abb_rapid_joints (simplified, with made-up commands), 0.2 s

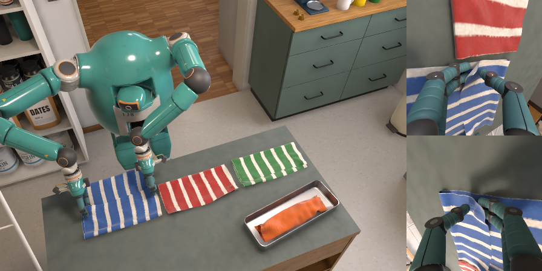R joints 76 82 -85 122 57 -57 -108, 464 -299 887, 43 0 -90, -90 2 -43, 14, tips 0 -16 145, 12 15 146, -12 15 146. L joints 115 23 -111 101 -108 56 111, 459 -38 887, 43 -1 -90, 90 -2 43, 14, tips 0 17 145, 12 -15 146, -12 -15 147. Torso joints 483. Base. Camera 1254 -105 2101, -62 22 -76, 34 94 -1
T_ROB_R: MoveAbsJ [75.6,81.9,-84.5,122.1,57.0,-56.8,-108.4], v10, fine, tool0;
T_ROB_R: g_MoveTo 14.3;
T_ROB_R: Set_thumb [0.0,-16.4,145.0];
T_ROB_R: Set_index [11.5,15.0,146.3];
T_ROB_R: Set_middle [-11.5,14.9,145.9];
T_ROB_L: MoveAbsJ [114.9,22.6,-111.4,101.4,-108.4,56.3,110.9], v10, fine, tool0;
T_ROB_L: g_MoveTo 14.5;
T_ROB_L: Set_thumb [0.0,16.6,145.4];
T_ROB_L: Set_index [11.5,-14.9,146.3];
T_ROB_L: Set_middle [-11.5,-15.1,146.7];
Set_torso [482.6];
Set_base [0.0,0.0,0.0];

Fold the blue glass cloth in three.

T_ROB_R: MoveAbsJ [76.3,81.9,-84.6,121.6,60.5,-57.4,-110.4], v30, fine, tool0;
T_ROB_R: g_MoveTo 17.6;
T_ROB_R: Set_thumb [0.0,-17.4,146.0];
T_ROB_R: Set_index [11.5,17.1,147.2];
T_ROB_R: Set_middle [-11.5,16.5,147.0];
T_ROB_L: MoveAbsJ [114.5,22.9,-110.7,100.6,-105.4,56.1,108.0], v20, fine, tool0;
T_ROB_L: g_MoveTo 17.7;
T_ROB_L: Set_thumb [0.0,17.6,145.4];
T_ROB_L: Set_index [11.5,-15.9,146.3];
T_ROB_L: Set_middle [-11.5,-16.0,146.7];
Set_base [0.0,0.1,0.0];
